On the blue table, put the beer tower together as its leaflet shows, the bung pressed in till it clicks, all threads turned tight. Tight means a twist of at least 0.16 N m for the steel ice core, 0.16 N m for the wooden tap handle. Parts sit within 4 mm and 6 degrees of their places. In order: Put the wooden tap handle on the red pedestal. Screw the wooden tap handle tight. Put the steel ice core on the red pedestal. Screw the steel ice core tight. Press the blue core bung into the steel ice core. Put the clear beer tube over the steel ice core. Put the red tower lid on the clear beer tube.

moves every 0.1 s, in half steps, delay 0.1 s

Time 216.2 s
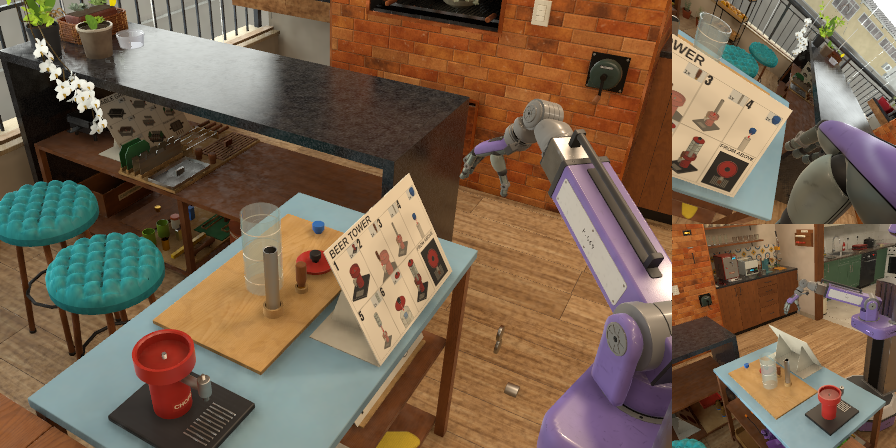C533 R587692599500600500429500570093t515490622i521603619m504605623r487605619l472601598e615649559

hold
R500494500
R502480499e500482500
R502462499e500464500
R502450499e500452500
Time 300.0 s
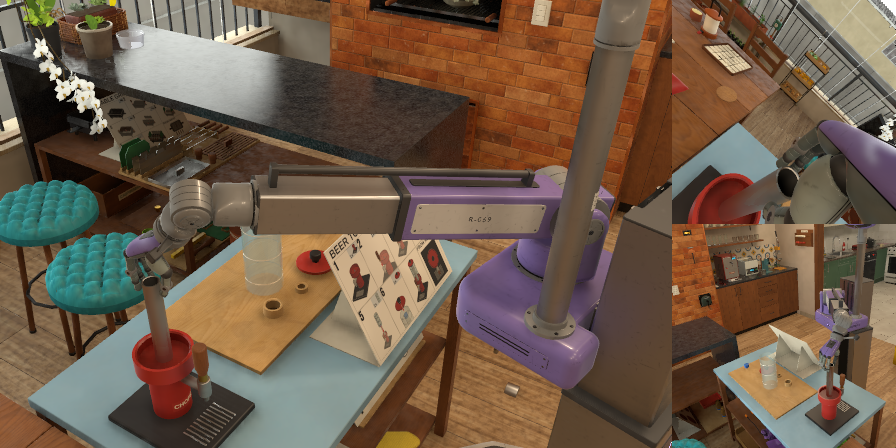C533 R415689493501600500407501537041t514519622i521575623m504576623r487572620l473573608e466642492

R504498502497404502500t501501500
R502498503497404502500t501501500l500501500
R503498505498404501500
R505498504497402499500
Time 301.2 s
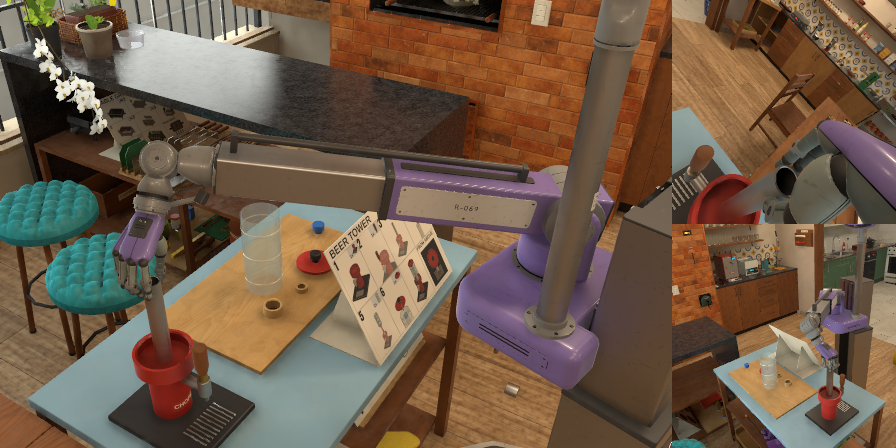C533 R416689493500600500472500404029t515525623i521570623m503568624r487568620l472569608e445642522

Rt502517494i499488497m501495497
R503498501500504500500t502519494i499488497m500494498
R503498501500512500500t501515496i500490498m500495499
R503496501500534500500
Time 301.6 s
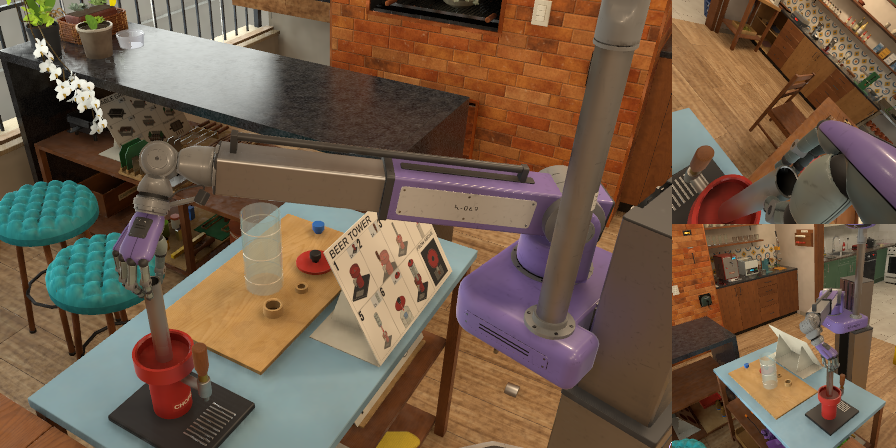C533 R416689493500600500471500404027t515526622i521568623m504568623r487562620l472565608e445642522

R503498501500560500500t502514496
R502498499501580502500m500495498
R502498499501590502500t503517495i499489498m500494498
R502498499501596502500t503519494i499487498
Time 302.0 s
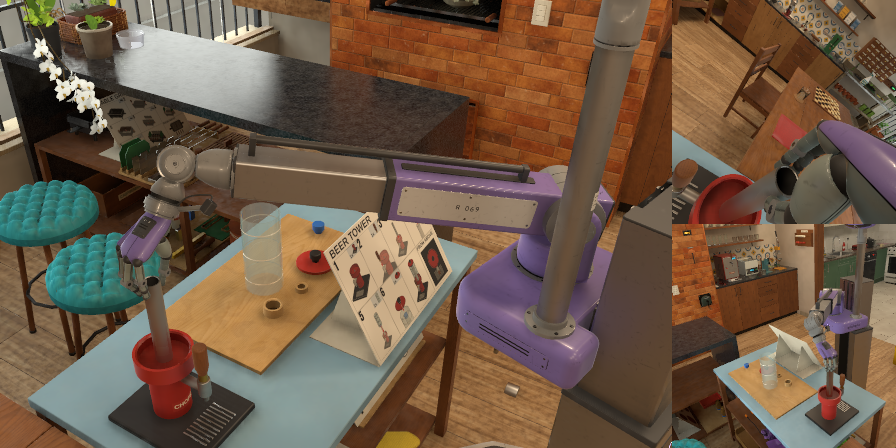C533 R415689493501600500435500424027t515526622i522569623m504568623r487562620l472564608e456642519

R502498499501598502500t503521493i499486497m501494498
R501498497501598502500
R499498498501598502500
R500498500503596501500
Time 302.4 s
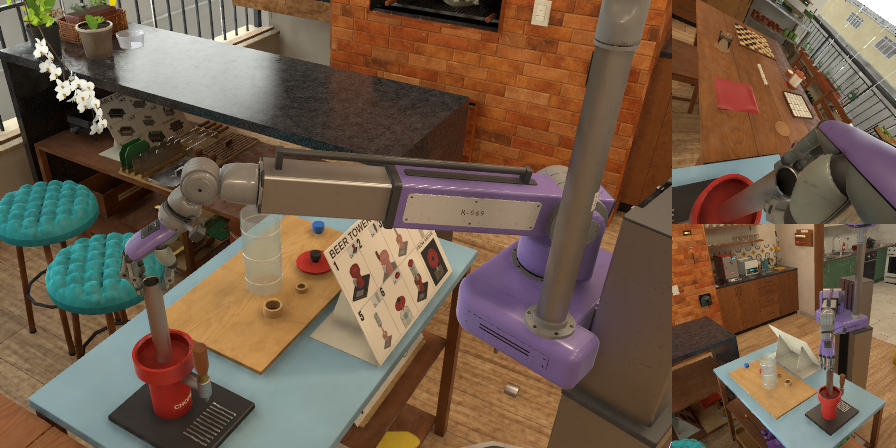C533 R415689493501600499401500486027t515526622i522568623m504568623r487562620l472564608e467642505

R500498500503598501500
R500498500503600501500
R498496501502598499500
R498496501502598499500
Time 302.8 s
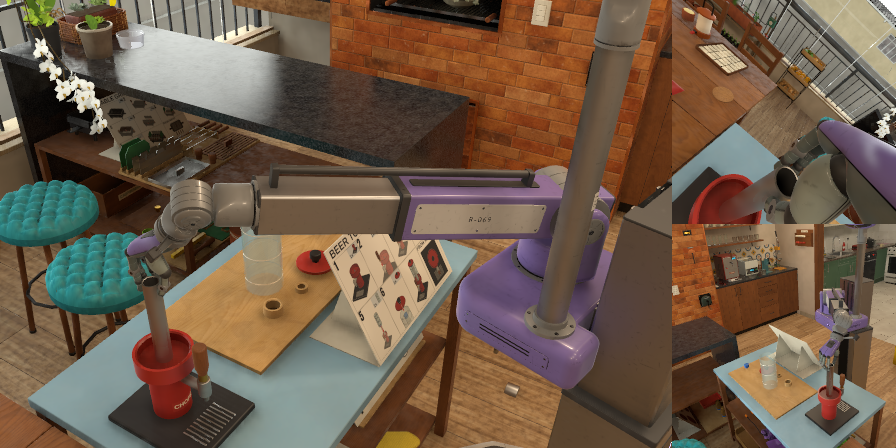C533 R415689493500600499417500556027t514526622i522568623m504568623r487562620l472564608e465642488

R498498501503594501500t505521492
R498496501502576499500
R498496501502550499500t504516495i499491498m500495499
R501498502502520499500t501506499i500497500m500498500
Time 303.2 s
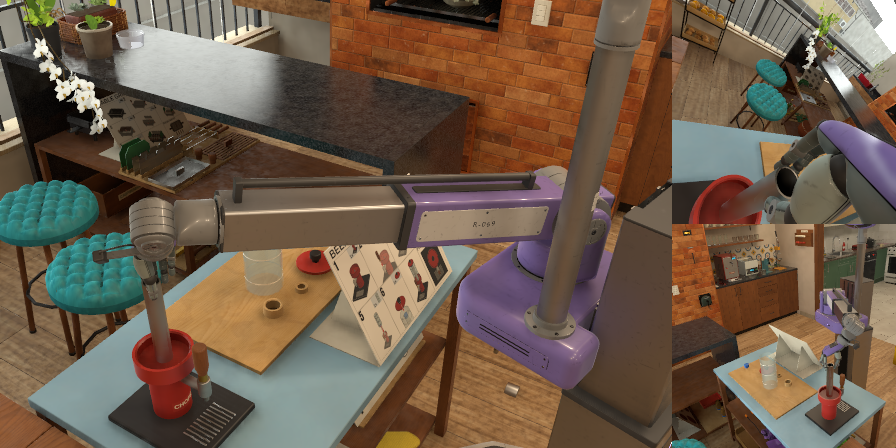C533 R415689493499600500469500595027t514526622i522567623m504568623r487562620l472564608e451642476

R501498502500494500500t499500500i500501500m500500499
R500498500499462498500t500499500m500500499r500501500l500501500
R500498500499434498500i500501500m500501500r500502500l500502500
R503498501500416500500t500499500m500501500
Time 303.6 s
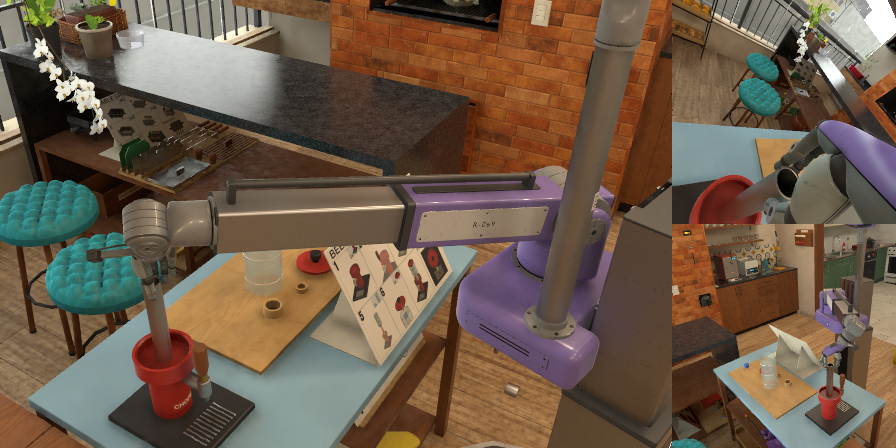C533 R414689493500600500466500594030t513524622i522569624m504569623r487562620l472564608e452642476

R504498500500406500500t500497500i500503500m500503500r500504500l500504500
R506498501500404500500t500494500i500507500m500506500r500508500l500508500
R506498501499404503500i499508499m500507500r500510500l500511499
R506496501497404502500t501496500i499505499r500510500l500511499
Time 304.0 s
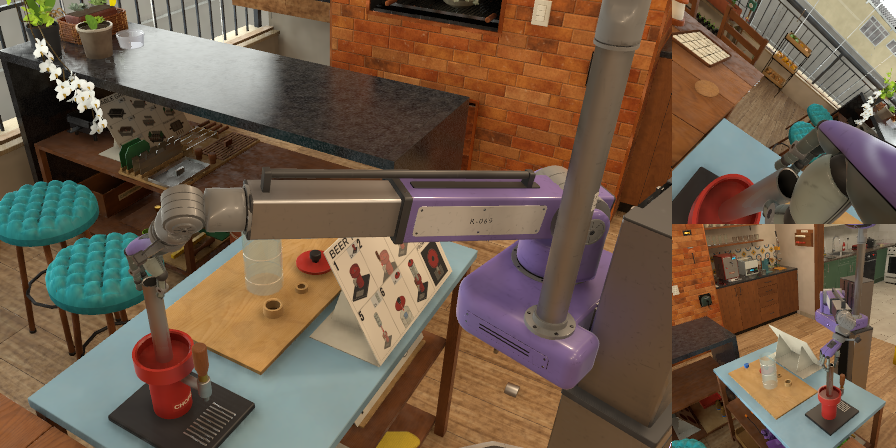C533 R415689493501600501415501552036t514521622i522572624m504572623r487567620l472569608e464642488

R506496501498404501500m500502500r500507500
R504498502498404501500t501500500l500503499
R502498503498404501500
R503498505497404499500
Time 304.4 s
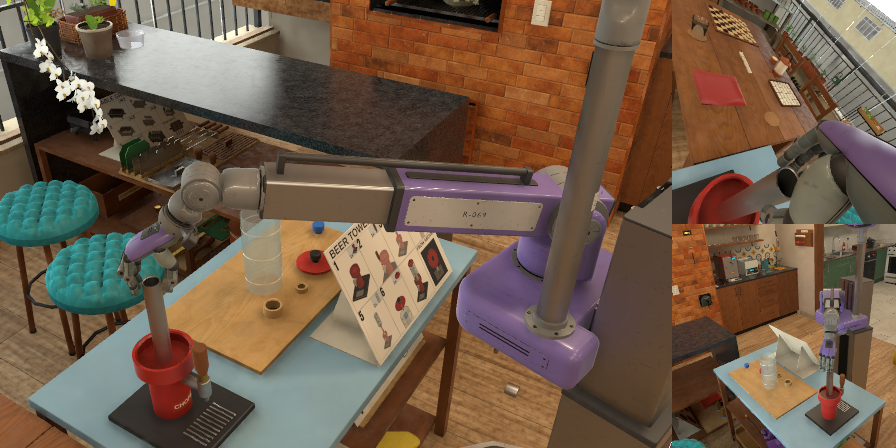C533 R415689493501600501401501483044t515518622i521577623m504577623r487577620l472580607e467642505

R505498504497402499500
R504496502497402499500
R501496502497408499500t500502500i500498500m500498500r500497500l500490501
R501496502497428499500t500506500i500495500m500495500r500494500l500487501
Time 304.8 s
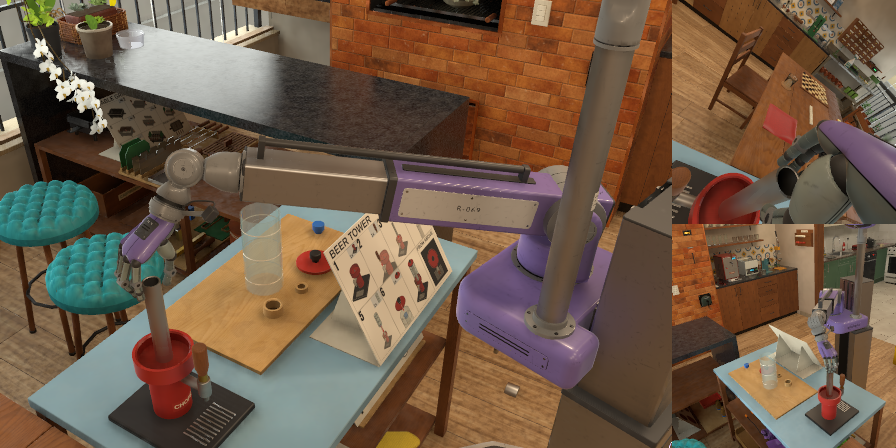C533 R416689493500600501437501422044t515518622i521577623m504577623r487577620l472579606e456642518

R502498503497452499500t500509500i500492500m500491500r500491500l500488501
Rt500511500i500490500m500490500
R503498501499504498500t500502500i500499500m500499500l500501500
R503498498499534498500t501508497i500496499m500499499r500497500
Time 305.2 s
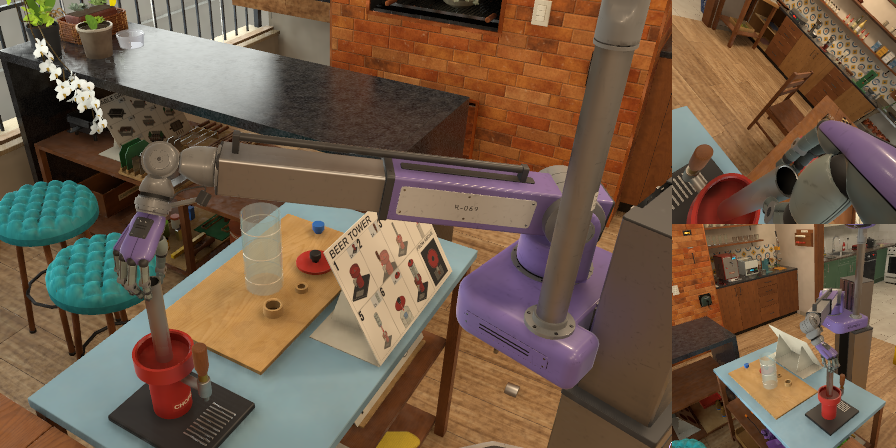C533 R415689494499600500470500405029t515525622i521570623m504569623r487569620l472566608e446642522

R502498499499560498500t502517494i500492498m500497498
R502498499500578500500t503521492i499489498m500495498
R502496499501592502500t503520493i499490498
R501496497501596502500t503520493i499488498m500494499r500498500l501498500
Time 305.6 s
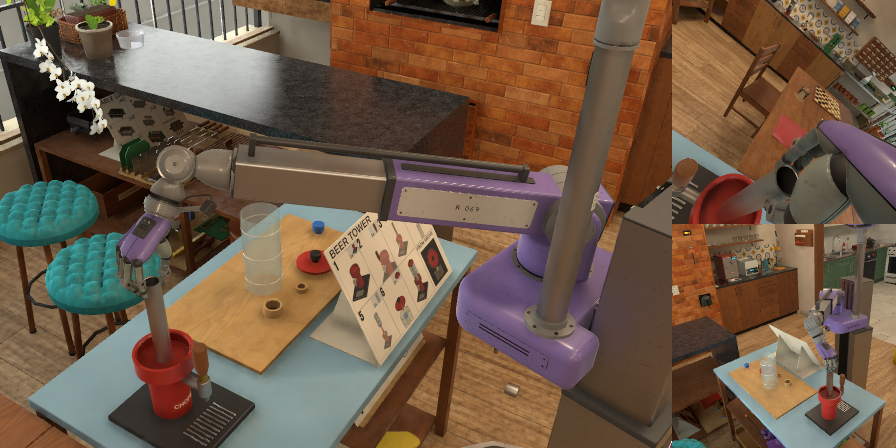C533 R415689493501600500435500424027t515527621i521570623m504569622r487566620l472569608e455642519

R501496497501598502500
R499496498501598502500
R499496498501598502500l500499500
R499496498501598502500
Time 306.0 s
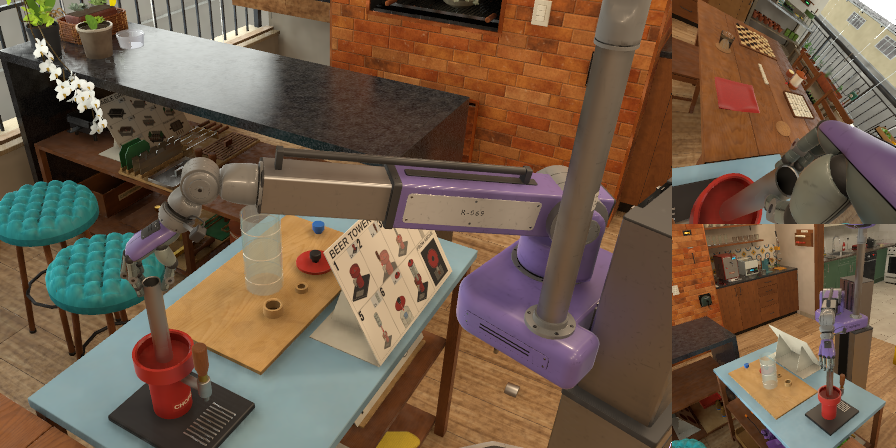C533 R415689493501600499401501486027t515527621i521569623m503568623r487565620l473567608e467642505

R499496498503598501500
R497496499503598501500
R498496501503598501500
R497496502502598499500
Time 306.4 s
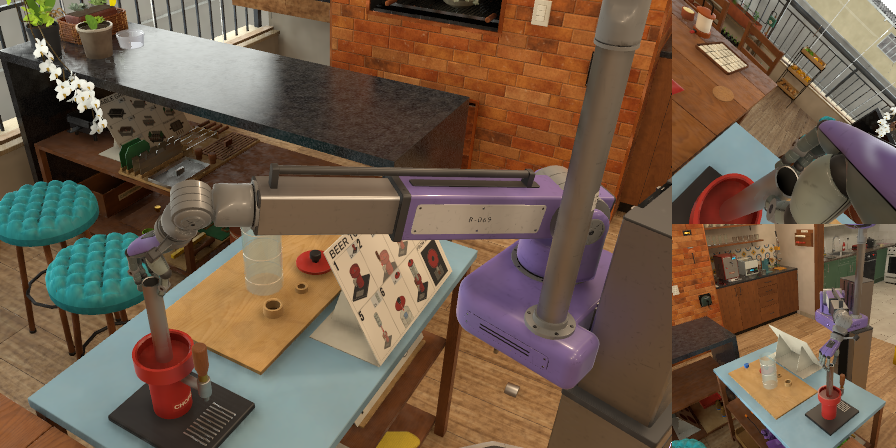C533 R415689493500600499417501556027t514527621i521569623m503568623r487564620l473567608e464642488

R497496502502594499500
R499496503502574499500
R499496503502552499500t504516495i499492498m501496498
R499496503502522499500t501505499i500497500m500498500
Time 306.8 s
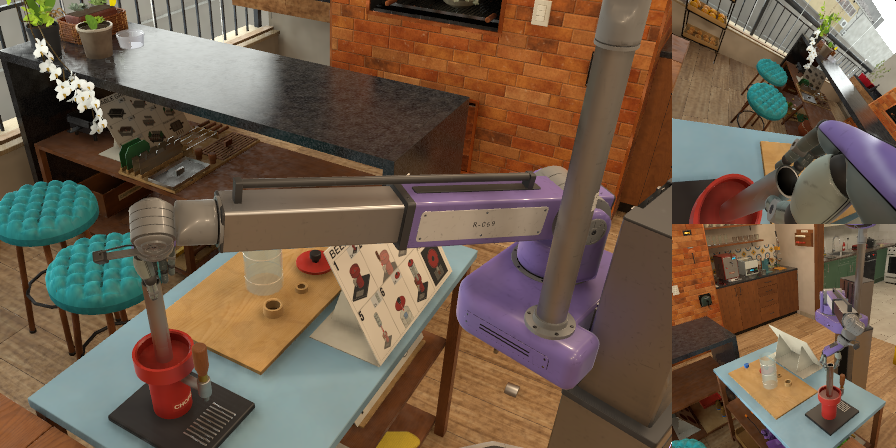C533 R415689493500600499469501595027t514527621i521569623m503568623r487564620l473567608e451642476

R499496503502492499500t500499500i500501500m500501500
R501498502500460500500r500501500l500501500
R500498500500434500500i500501500m500501500r500502500l500502500
R503498501500416500500t500500499i500501500m500501500
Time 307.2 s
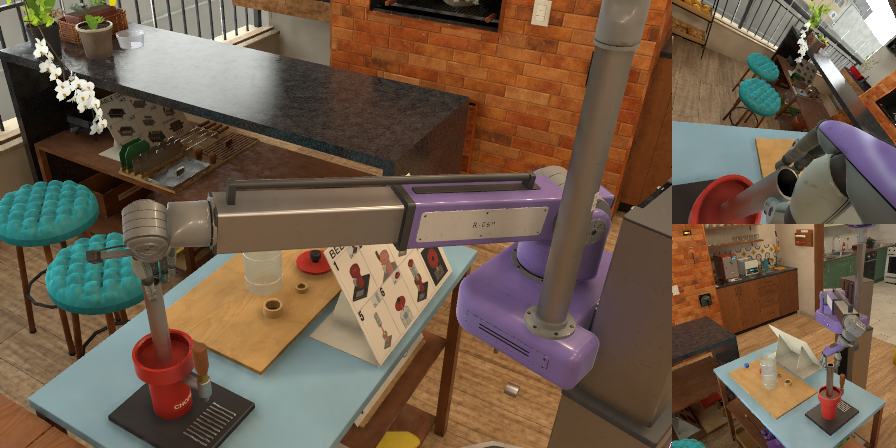C533 R415689493500600500466500594030t514525622i521570623m503569623r487565620l473567608e452642476

R504498500500408500500t499498500i500503500m500503500r500504500l500504500
R506496501498404501500t499494500i500507500m500506500r500508500l501506500
R504496502498404501500t500492500m500507500r500510500l500510499
R504498502498404501500t501495500r500509500
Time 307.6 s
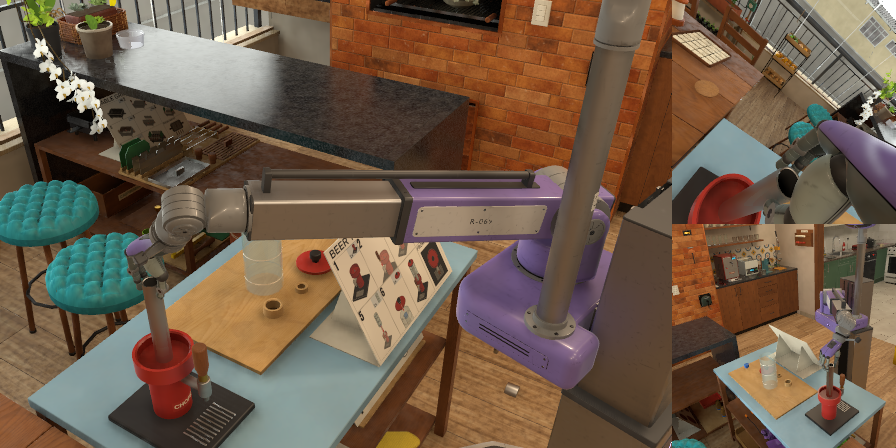C533 R415689493501600500415501552035t514522622i521573623m503573623r487569620l473571608e464642488

R506498501498404501500t501498500m501502500
R504496502497404502500r500502499l500500501
R504496502497404502500t500501500
R502498503498406501500
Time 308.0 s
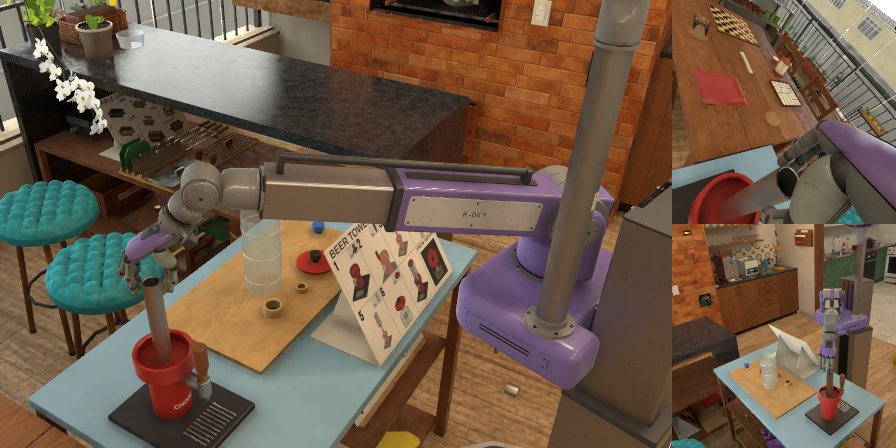C533 R415689493501600501402501483045t515517622i521577623m504577623r487578620l473579607e467642505

R502498503497404499500l500501500
R502496503497404499500
R504496502497408499500t500501500i500498500m500498500r500499500l500498500
R504496502497428499500t500505500i500494500m500494500r500495500l500494501
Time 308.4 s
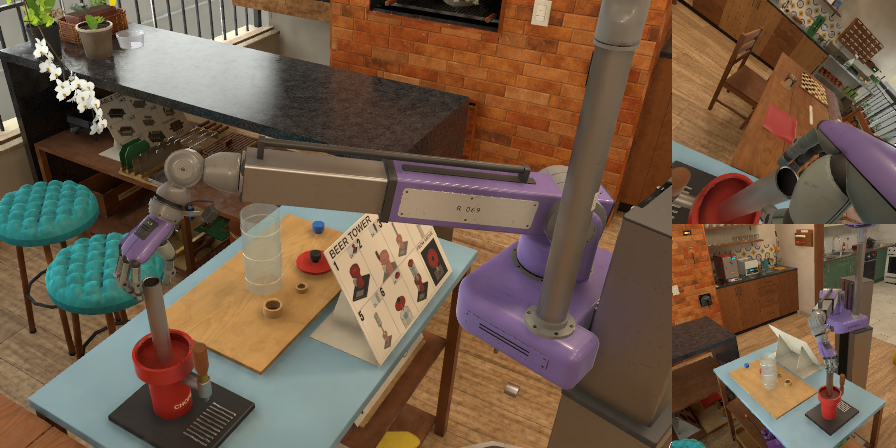C533 R415689493500600501437501422044t515518622i521577623m504577623r487578619l473578607e456642518

R501496502497452499500t500508500i500491500m500491500r500492500l500490501
R501498502499476498500t500511500i500489500m500489500r500489500
R503498501499492498500t500510500i500494500m500494500r500490500l500497500
Rt500499500i500497499m500499499r500496500
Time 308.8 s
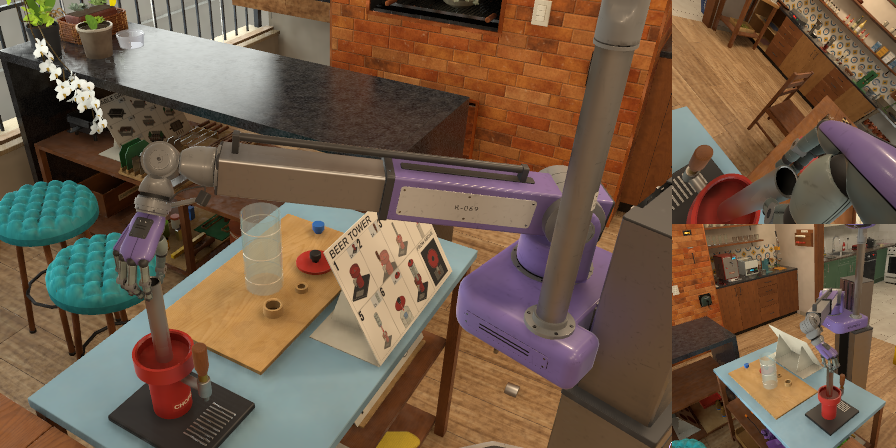C533 R415689493499600500471500404030t515525622i521570623m504569623r487570619l473569608e446642522

Rt501507497i500493498m500497498r500496500l500497500
Rt502516494i499488497m500494497l500495500
R503498501500504500500t503522492i499485497m500493498
R503498501500512500500
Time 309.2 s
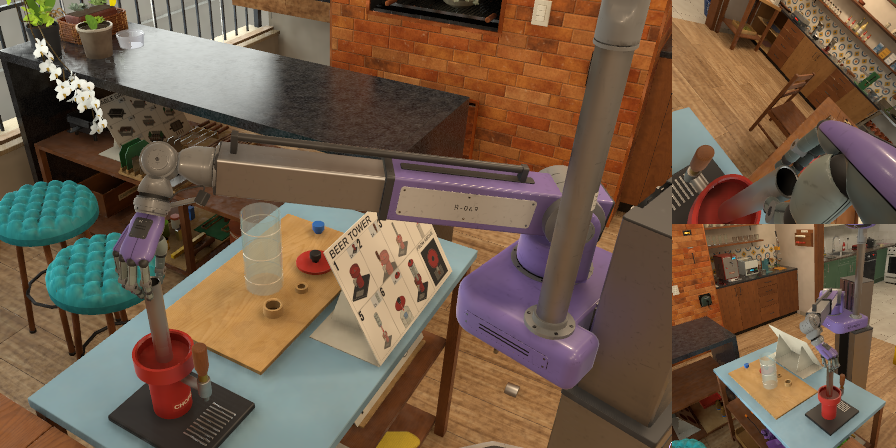C533 R416689493500600500472500404028t515526621i521569623m504568623r487564619l472566608e445642522

R503496501500534500500t502517495i500487498r500499500
R502498499500558500500
R502498499500580500500t502513497i499489498m500495499
R502498499501592502500t503516495i499489497m500495498
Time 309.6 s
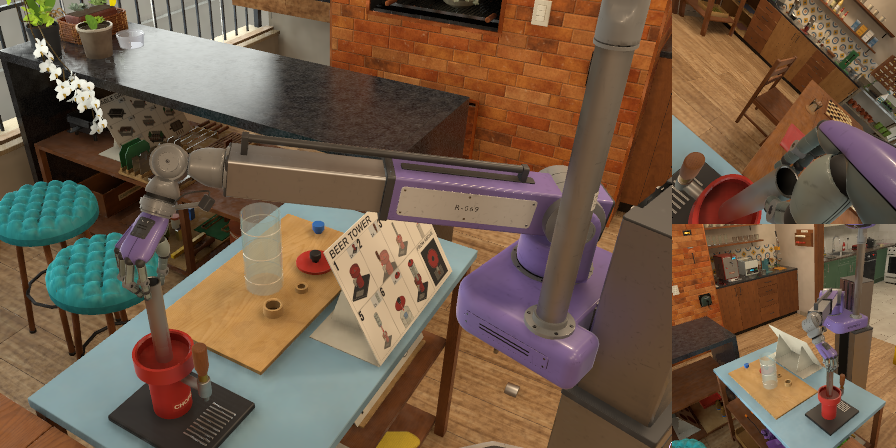C533 R416689493500600500449500414027t514526621i522568623m504568623r487562619l473564608e452642520

R502498499501596502500t503518494i499487497m500494498
R500498500501596502500t504521493i499486497m501493498
R500498500503596501500
R502498499503598501500t504522493i499485497m501492498r500498500l500498500
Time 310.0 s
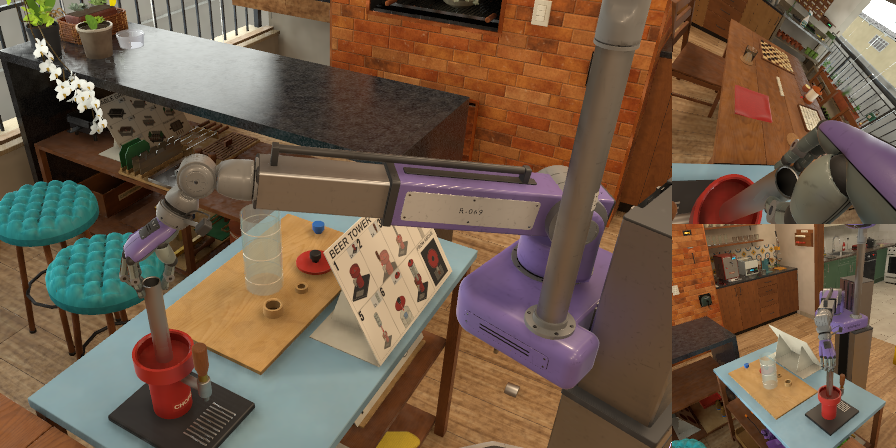C533 R415689493501600499405500468027t514526621i522568623m504568623r487562619l473564608e465642509

R500498500501598502500
R500498500501598502500
R500498500503598501500
R498498501502598499500
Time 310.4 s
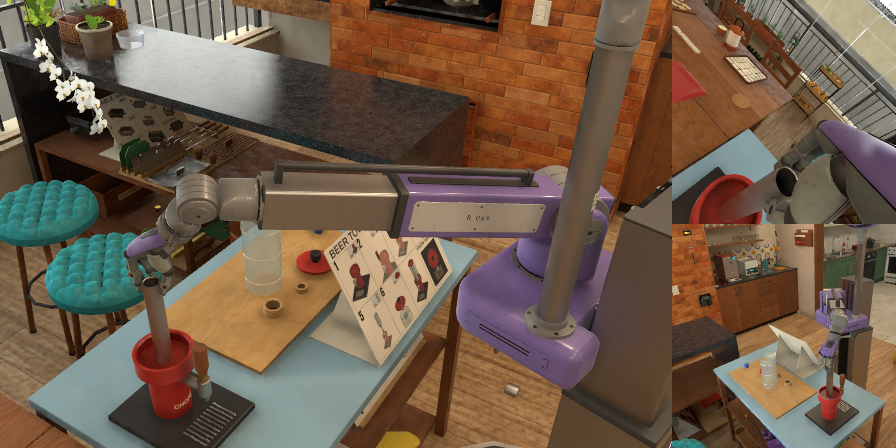C533 R415689493500600499408500540027t514526622i522568623m504567623r487560619l472562608e467642492

R498498501502598499500
R498498501502594499500
R498498501502574499500
R500498500502548499500t504517495i499490498m500494498
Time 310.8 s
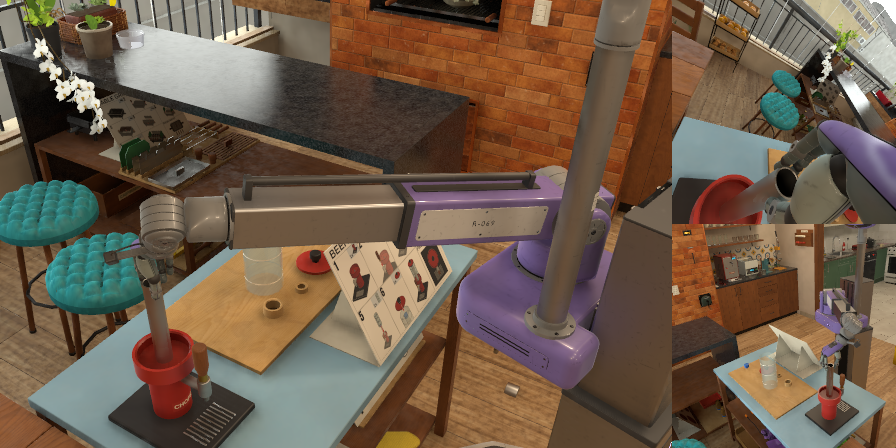C533 R415689493499600499458501591026t513526622i522567623m504567623r487560619l472562608e454642478

Rt502506499i500497500m500498500
R500498500501494497500t501500500i500501500m500501500
R500498500501460497500t501499500r500501500l500501500
R502500499500432500500i500501500r500502500l500502500
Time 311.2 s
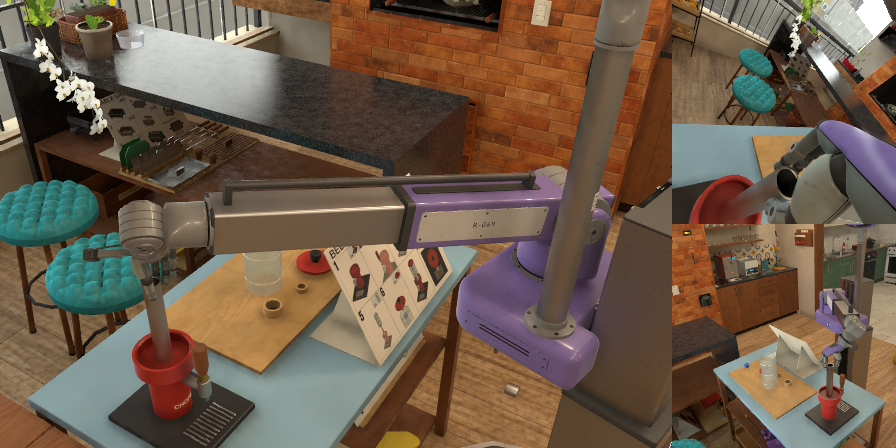C533 R415689493500600500475500597029t512525622i522568624m504569624r487560619l472562608e449642475

R504498500500412500500t500499500m500500499
R506498501500398500500t500497500i500503500m500503500r500504500l500504500
R506498501498394501500t500494499i500507499m500507499r500509500l500508500
R506498501498390501500t501493500i499508500m500508500r500514500l500512499
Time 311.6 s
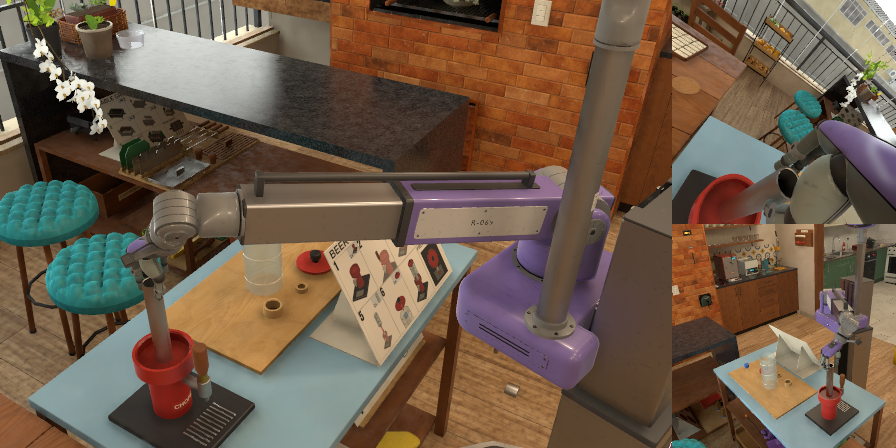C533 R415689493501600500424500565032t513523622i522570624m504570623r487563619l472565608e462642485

R504496502498392501500t501496500i499506499l500513499
R504496502498392501500m500502500r500508500l500508499
R504496502497392502500t501501500
R504496502497396502500
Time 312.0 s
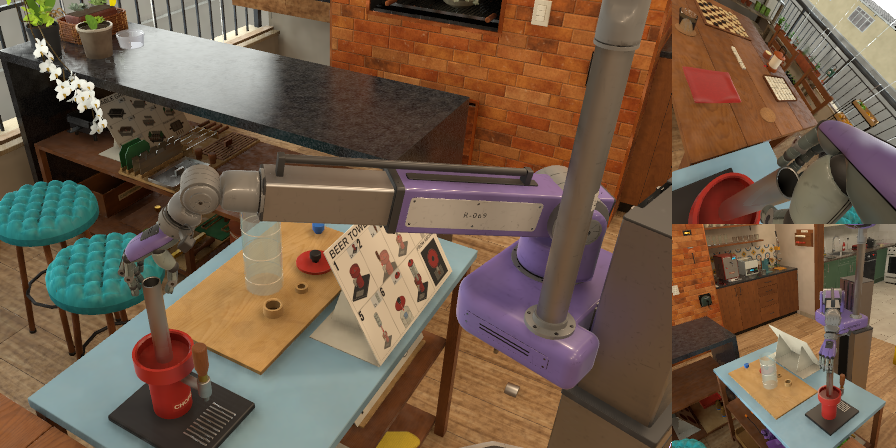C533 R415689493501600501401501488045t514517622i521577623m504578623r487576619l472578607e467642503

R502496503496420500500
R502496503497450499500
R503498501497476499500
R503498501
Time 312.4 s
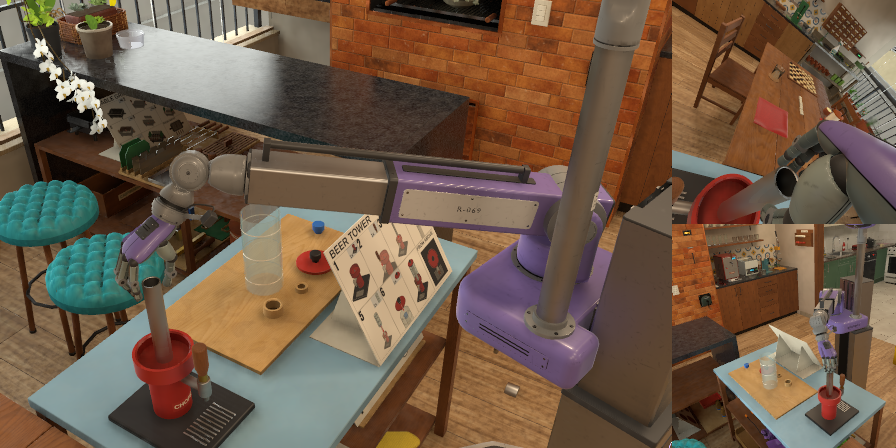C533 R415689493500600501424500435044t515518622i521577623m504577623r487578619l472579607e460642516

hold
R503496501500500500500
Rt500502500i500498500m500498500r500498500l500498500
R502498503500502500500t500505500i500495500m500495500r500495500l500495501
R502498503500506500500t500508500i500492500m500491500r500492500l500492501
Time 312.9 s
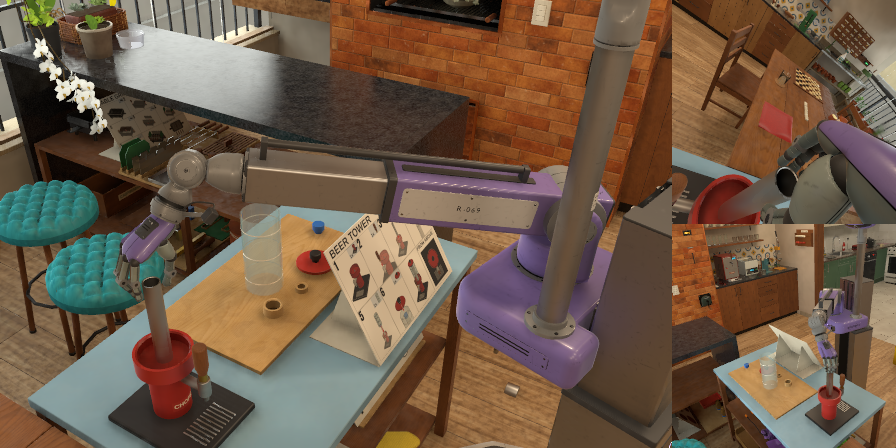C533 R415689493500600500426500433044t515518622i521577623m504577623r487577619l472579607e459642517

R503498501500510500500t500511500i500490500m500489500r500490500l500490501
R503498501500512500500t500510500i500490500m500489500r500489500l500489500
R503498501500520500500t500499500i500495500m500495500r500494500l500495500
R503498501500528500500t502513496i500494499m500497498r500498500
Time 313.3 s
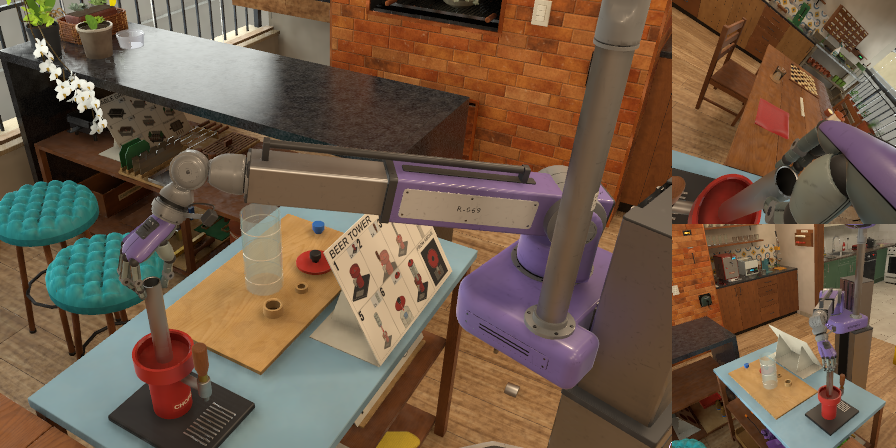C533 R415689493500600500422500438028t515525622i521569623m504568624r487567619l472568608e460642516

R503498501500532500500t504527489i499488496m501494496
R503498501502532499500t506536483i499482495m501491495l500501500
R503498501501532502500t505534484m501489496
R500496500501532502500t505534484i499479494m500487496r500498500l500498500
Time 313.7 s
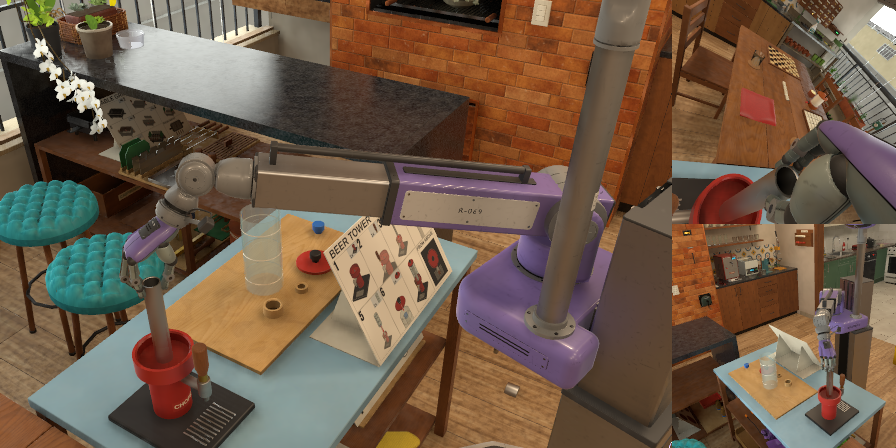C533 R416689493501600500410501457026t515528621i521569623m504569623r487564619l472566608e464642512

R500496500500532500500i499478494m500486496
R500498500500532500500
R500498500501528502500
R500498500503524501500
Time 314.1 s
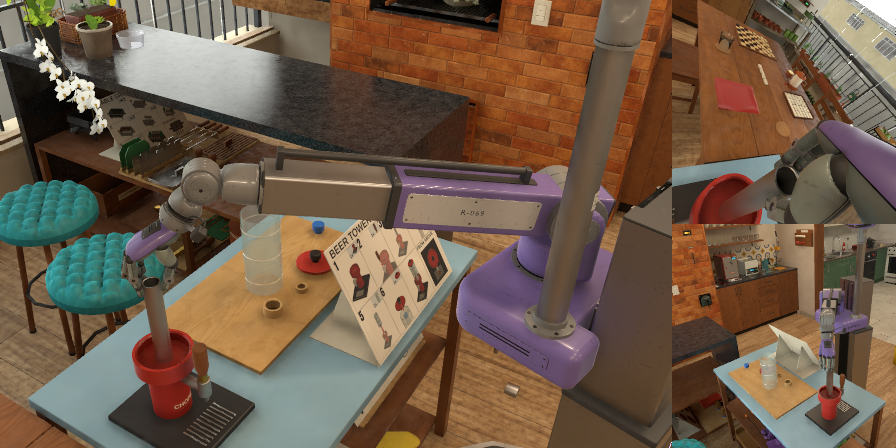C533 R416689493500600500402500479025t515528621i522569623m504568623r487563619l472564608e467642507

R501498502502524499500
R501498502500524500500
R501498502500522500500
R500498500500522500500
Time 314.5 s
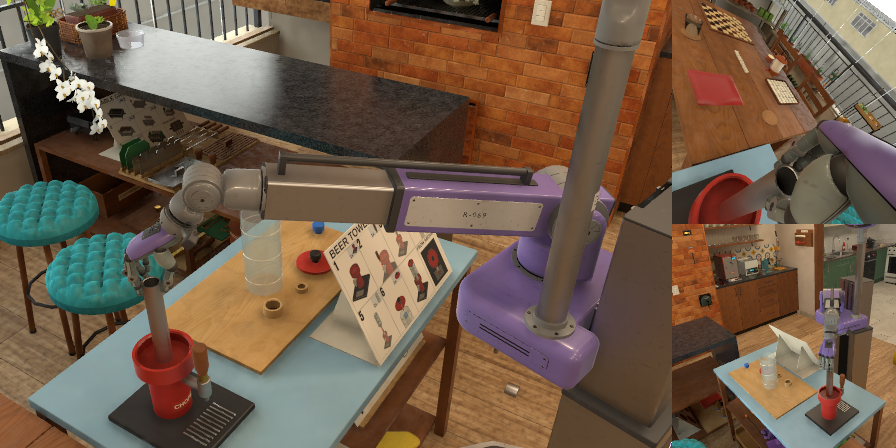C533 R415689493500600500400500498025t514528622i523568623m504568623r487563619l472564608e468642502

R500498500500524500500
R501498502500524500500
R501498502500522500500
R501498502500522500500
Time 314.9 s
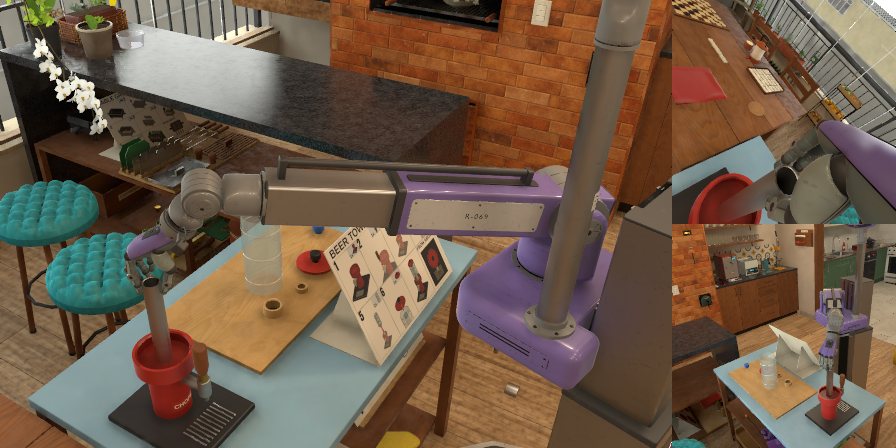C533 R415689493500600500401500515025t514528622i523568623m504568623r487563619l472564608e468642498

R501498502502522499500
R501498502502524499500
R501498502500524500500t507534484m501487495
R501498502500522500500
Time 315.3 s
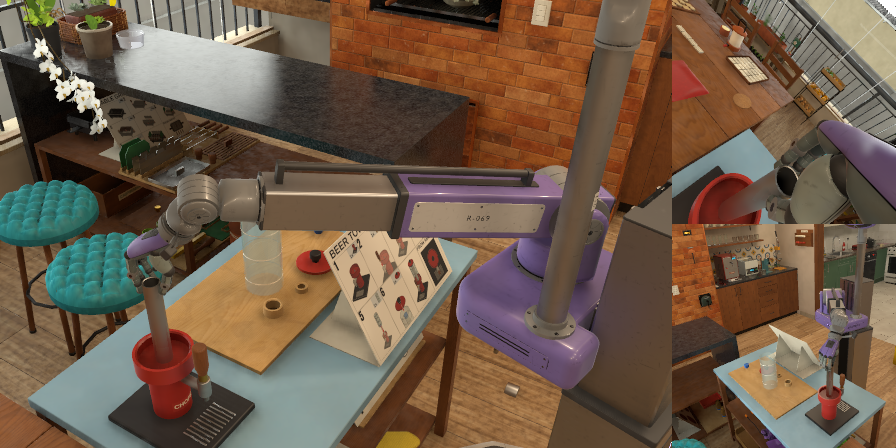C533 R415689493500600500405500532025t513528621i523568623m504568623r487563619l472564608e467642493

R501498502500522500500
R501498502500522500500
R501498502500518500500t509534483i497480494
R501498502500512500500
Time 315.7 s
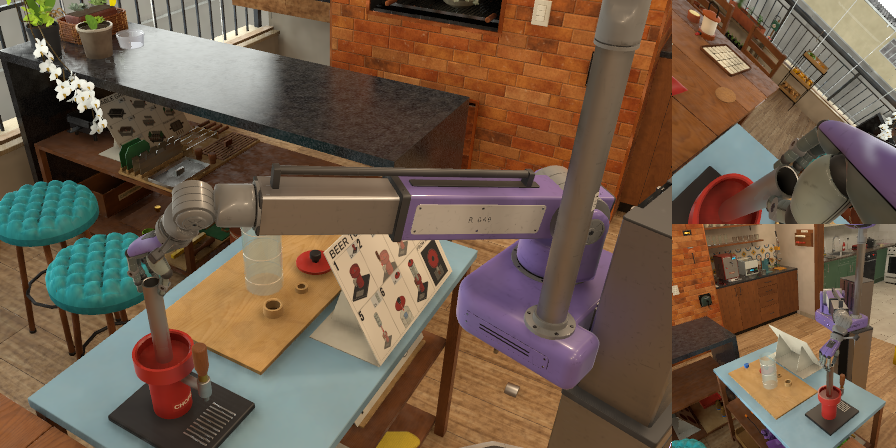C533 R415689493500600500412500547025t512528621i523568623m504568624r487563619l472564608e466642490

R501498502500508500500
R502498503500508500500t511534483m500486494
R501498502500498500500
R501498502500496500500
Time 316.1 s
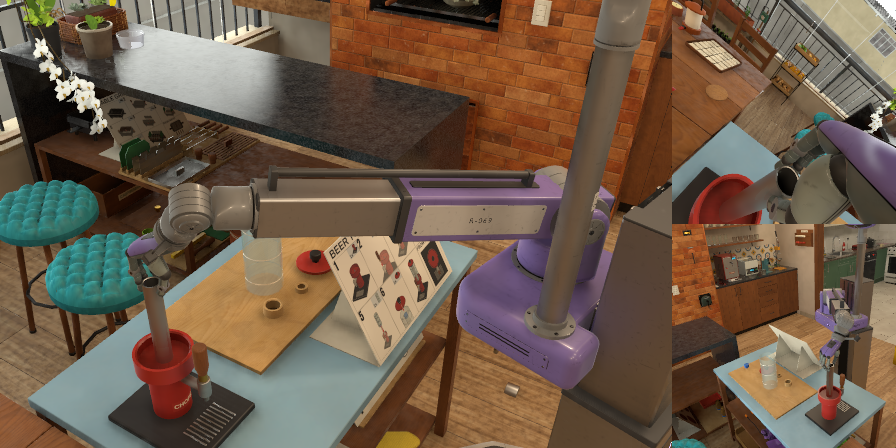C533 R415689493500600500415500553025t513528621i522568623m504568623r487563619l472564608e465642488

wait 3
Rt508527489i499484496m501490496
Rt503510497i499495499m500496499
Rt500499500i500501500m500501500
Rr500501500l500501500
Rt501500500i500501500m500501500r500502500l500502500
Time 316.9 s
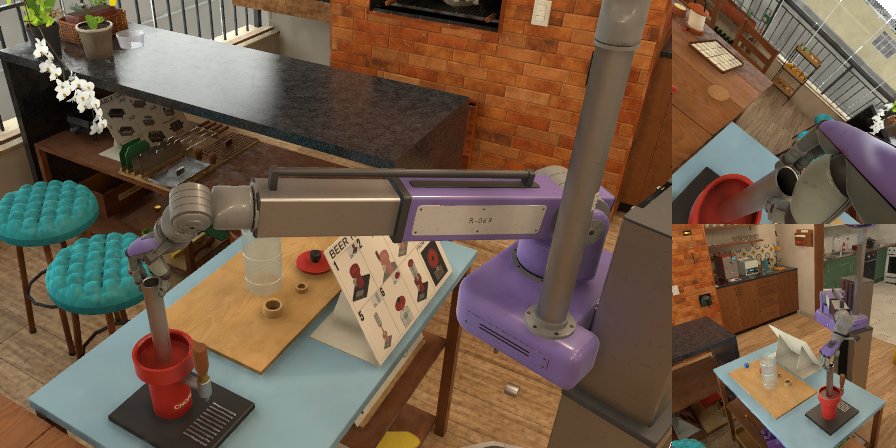C533 R415689493500600500414500551028t513526622i521569623m504569623r487563619l472564608e465642488

Rt501500500i500501500m500501500
Rt501498500i500503500m500503500r500504500l500504500
Rt501493500i500507500m500506500r500509500l500508500
Rt502489500i500510500m500509500r500511500l500513499
Rt501489500i500511500m500510500r500512500l501513498
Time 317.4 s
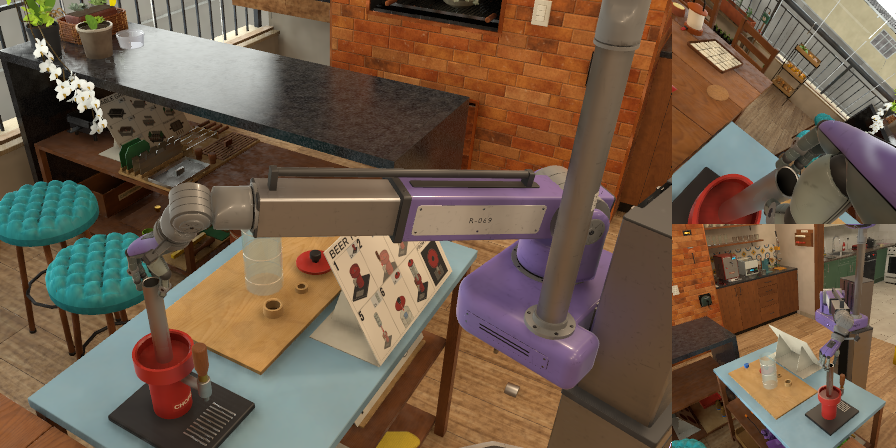C533 R415689493500600500414500552035t514523622i521573623m504573623r487567619l472569608e465642488

Rt501493500r500511500l501510498
Rl500507499
Ri499500500
hold
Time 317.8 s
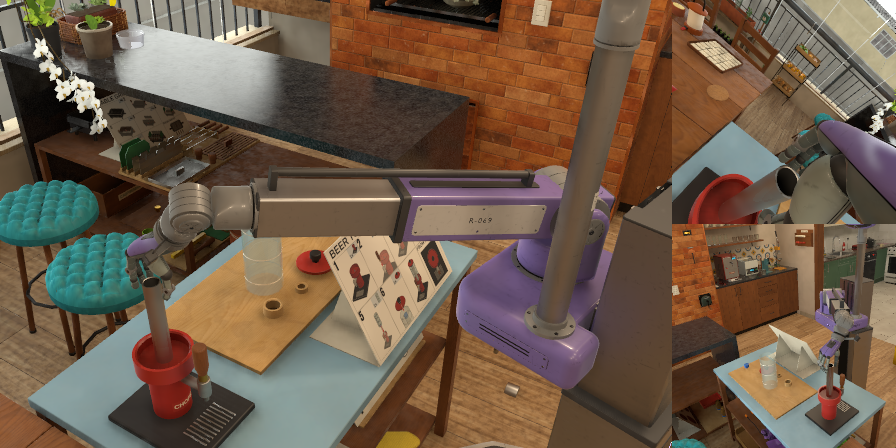C533 R415689493500600500415500552055t515513622i522584623m504582623r487581619l473583606e465642488

R503494501i500499500
R503474501
R502454503r501501500
R502452515500506500500
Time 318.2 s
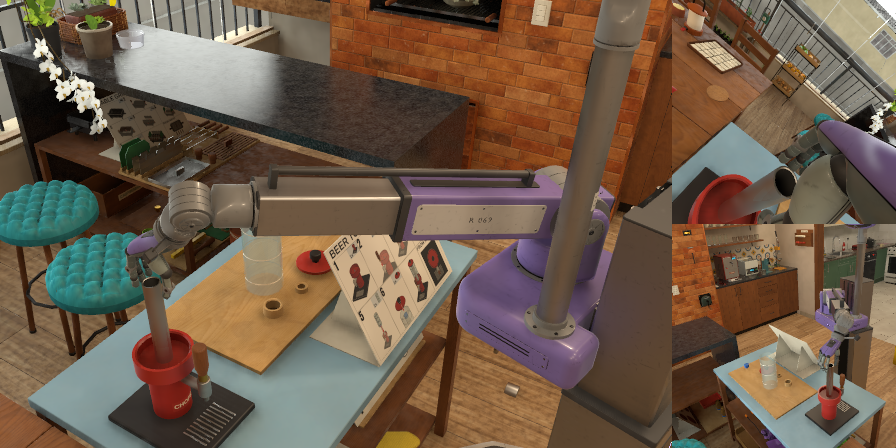C533 R415687493500600500414500552055t515512622i521583623m504582623r487583619l472585606e465641488

R503460531500512500500
R504472561499522498500
R509482586499528498500
R514492602500532500500
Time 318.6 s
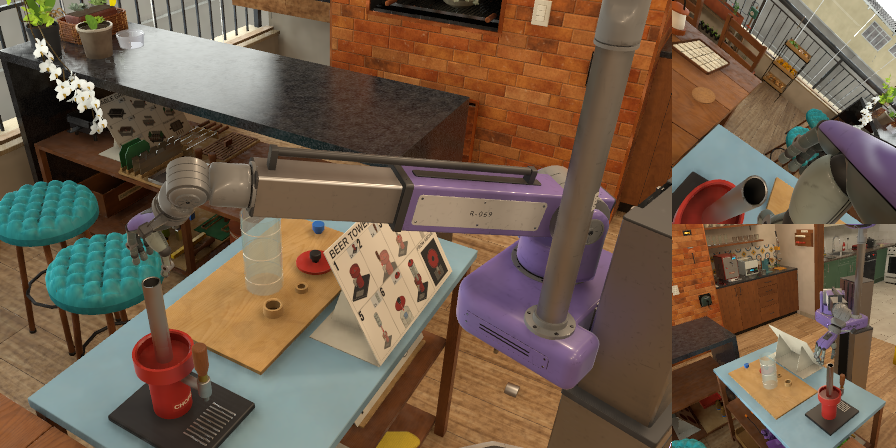C533 R415679500500600500420500560055t515512622i521583623m504583623r488583619l472585606e464633493

R520498605500534500500
R525502605499534498500
R529504604501534497500
R532508602501536497500
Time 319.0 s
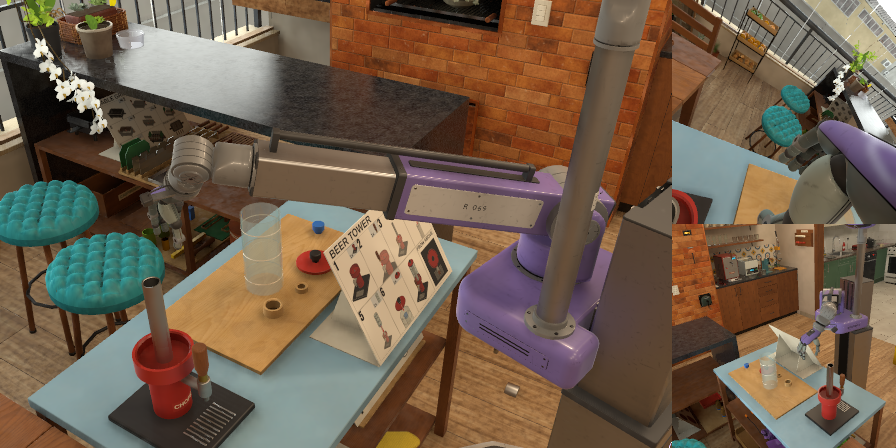C533 R419678522501600498437502578055t515512622i521583623m504583623r488583619l472585606e464633508

R535510603500536500500
R537512602500534500500
R540514602499534498500
R540514600499534498500
